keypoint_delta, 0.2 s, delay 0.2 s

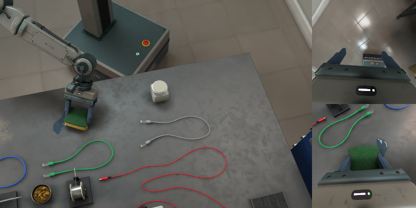R -266 1210 553, -19 74 -64, -96 0 28, 74. L 532 1108 1159, 0 100 0, -52 0 -85, 110. Camera 1230, 2 89 45, 100 -2 0

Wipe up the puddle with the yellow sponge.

R495482513496501502504501500 L500500500
